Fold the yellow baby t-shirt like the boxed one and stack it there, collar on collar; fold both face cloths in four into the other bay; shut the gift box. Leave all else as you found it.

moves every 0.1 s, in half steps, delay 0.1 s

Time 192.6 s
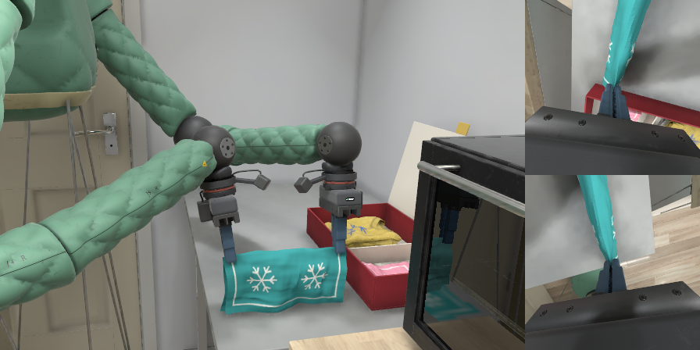C515 R486600458516598487520484403002e401571369 L540600470503599485479515597002e452560570

R492510525494500500500 L494510526494500500500
R494510526496500500500 L491512527494500498500
R492510525495500502500 L492512525494500498500
R493512523493502501500 L493512523494500500500
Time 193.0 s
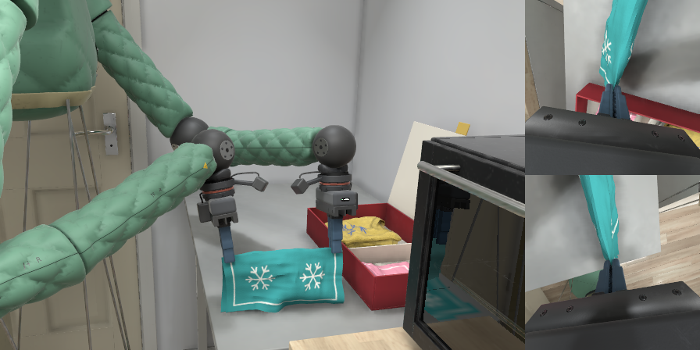C515 R485603463516597484520481404002e403574374 L539603475504598481479519596002e448562575

R493516523494502500500 L495512522494500500500
R493516523496500500500 L493514521494500498500
R493516521495500502500 L493516521494500498500
R493518521493500501500 L492518525494500498500
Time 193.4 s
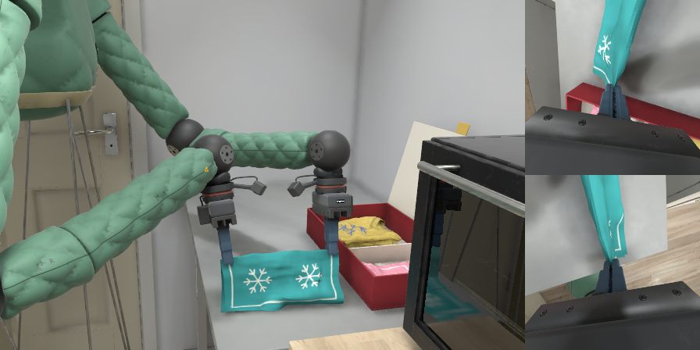C515 R484607468515597479519476405002e404577379 L538607480505597477479524595002e444563580

R493518523493500501500 L493518523494500500500
R492518525493500501500 L493518521494500500500
R493518523494500500500 L494520524494500498500
R493522523493500501500 L492522525494500498500
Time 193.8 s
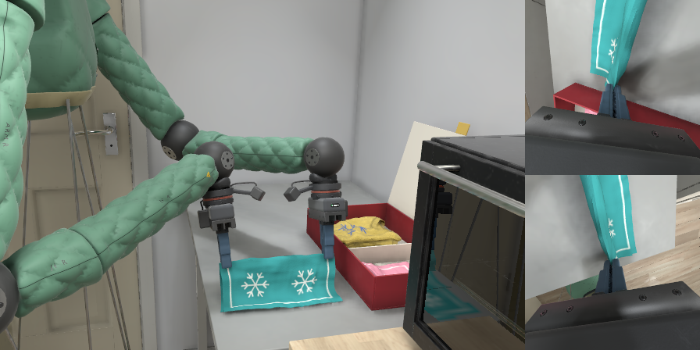C515 R483611473514596474519472406002e406579384 L537611484505596473480528594002e440565584

R493524523493502501500 L492522525492500499500
R492524525493502501500 L493522523492500499500
R493522523493500501500 L494522524494500498500
R493520521495500502500 L493520523494500498500
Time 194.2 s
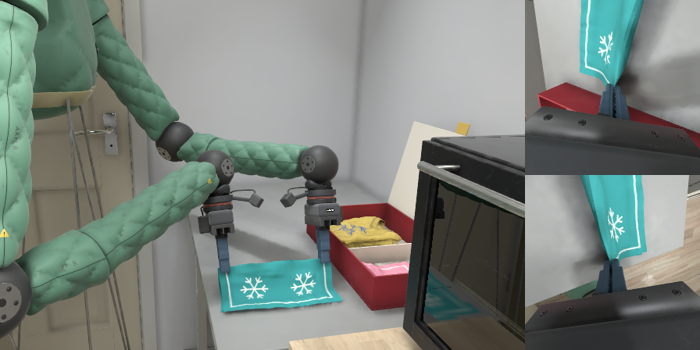C515 R482617477513594469519467407002e407581390 L536616489506595468480532592002e435567588

R493520523495500502500 L493520523
R493518521495502502500 L493518521496500498500e482508506
R493516521494502504500 L494516519496500498500
R493516521496500505500 L494516519496500498500
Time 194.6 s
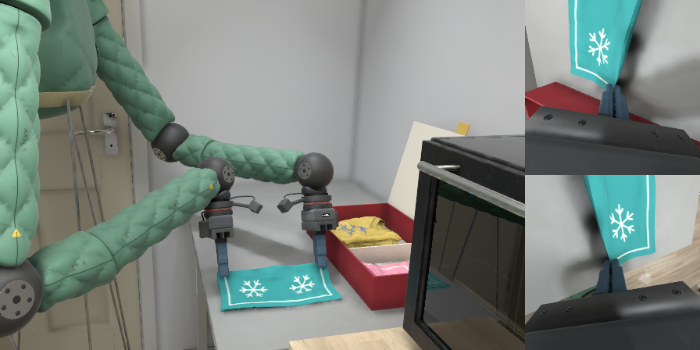C515 R481621482511593465519464409002e408583396 L535621494507594465480535591002e430568590

R496512516497500503500 L495512517496500498500
R495508511497500503500 L495508513
hold
hold
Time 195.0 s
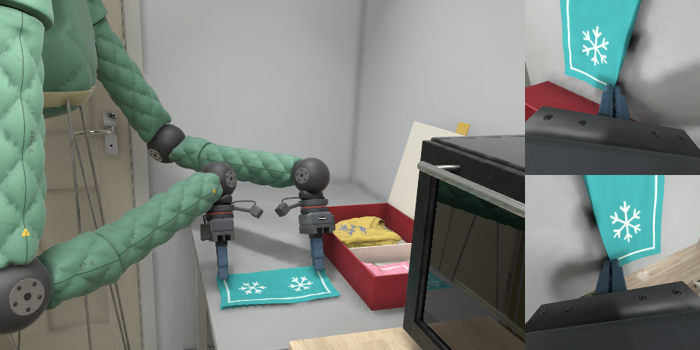C515 R480624485508592463520462410002e409584399 L534624497508593464480537591002e428569592

hold
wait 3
R500500500
hold
L497498501
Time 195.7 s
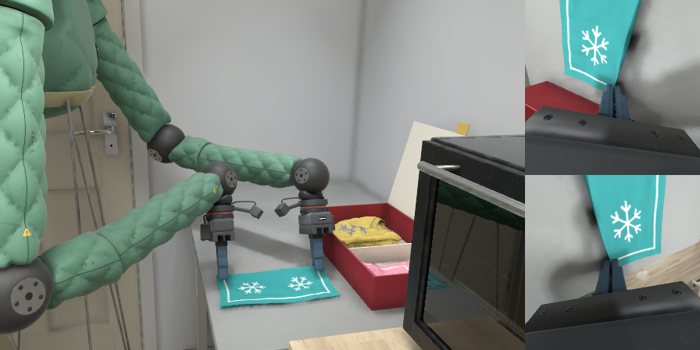C515 R480624485508593463520462410002e409584399 L534624497508593464480537591002e429569592

hold
R497496501500500500516 L497498501500500500516
R495494502503502499500
R495492502
R497492503503500499500 L497494501502500501500
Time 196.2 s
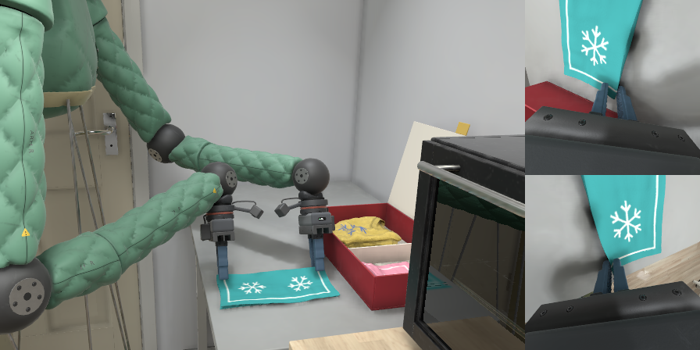C515 R480624485508593464519463409018e408584399 L534624497508593464480537591018e429569592

R498492506503498497500 L498492504
R496492509503498497500 L497490507502500501500
R495492513503500497500 L495490513504500502500
R496490516506500496500 L496490516504500500500
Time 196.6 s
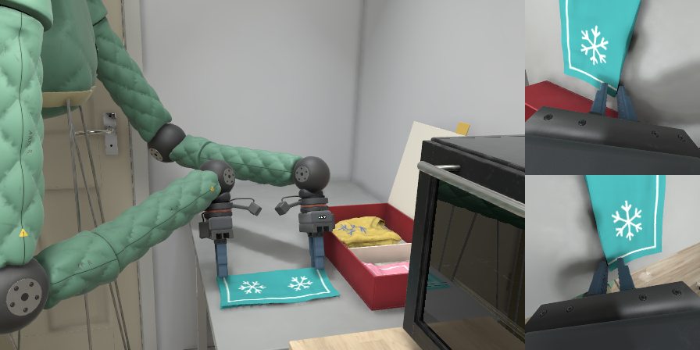C515 R480623487510594466519465408018e407584399 L534623498507594466480535592018e429568593

R496486516506500496500 L496488516506500500500
R495480511510498498500 L495480511508500501500
R498474506512498496500 L498472506510500502500
R497466501516500498500 L497464503516500504500
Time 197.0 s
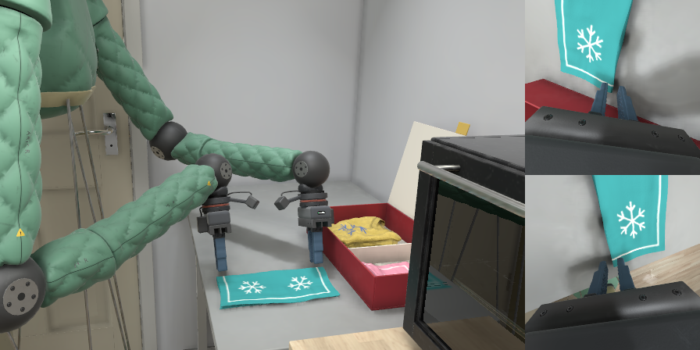C515 R479619489512596473519471406018e405584398 L534619501506596471480529593018e431567594

R497464501518500499500e495496485 L497462501518500503500
R497474501 L498474499512500503500
R499488502504498500500
hold
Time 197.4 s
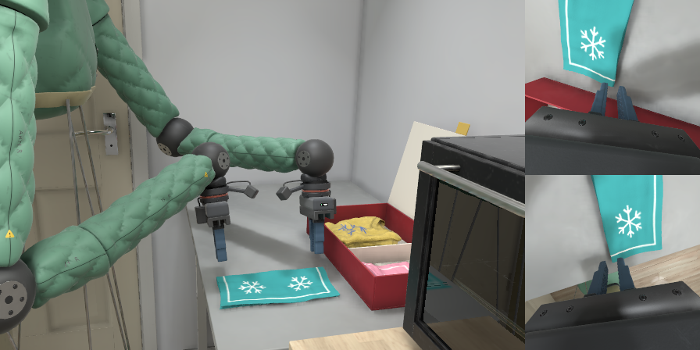C515 R479614489513598482520480404018e404583396 L534614501504598480479521596018e435564594

R497498501500500500500
R498498499500500500518 L497496503500500500518
R501496492500496500500 L495494502500496500500
R505494483502490501500 L492492503499490502500
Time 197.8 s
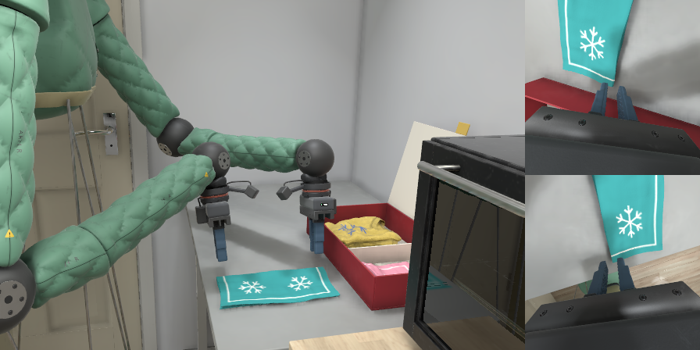C515 R480614488513598482522480405035e404583395 L533614501504598480477521595036e435564594

R506494474502486501500 L491492505498486504500
R508492471504482502500 L491490505497482503500
R511492468503480503500 L489490506497480503500
R515490465503478503500 L486490507498478504500
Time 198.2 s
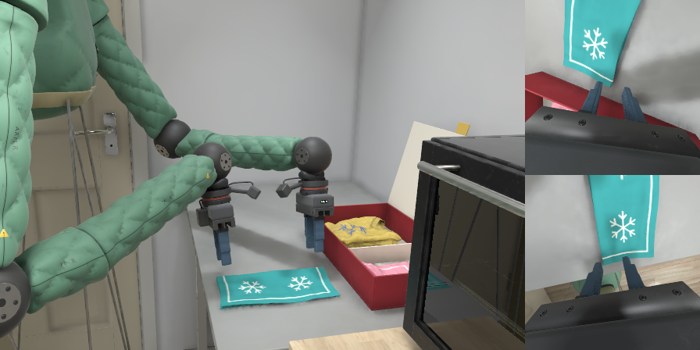C515 R482613482513598486533482407036e407580385 L532613502504598478466522591036e432566594

R515490465505474504500 L484488506498476506500
R515492463505472504500 L484488506498474506500e479514487
R517492459505472504500 L484488506497472507500
R517490459506470502500 L483488504497472507500
